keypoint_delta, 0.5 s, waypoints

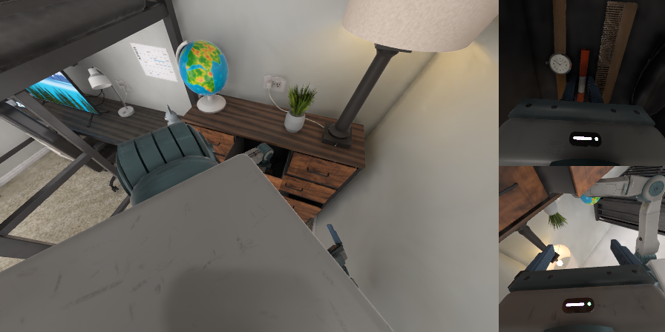R 277 688 150, -40 -41 82, -85 -16 -49, 110. L 71 852 523, -2 100 -5, 33 5 94, 21. Camera 1640, 0 82 57, 100 0 0

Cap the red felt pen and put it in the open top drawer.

L498397494503498510503501510
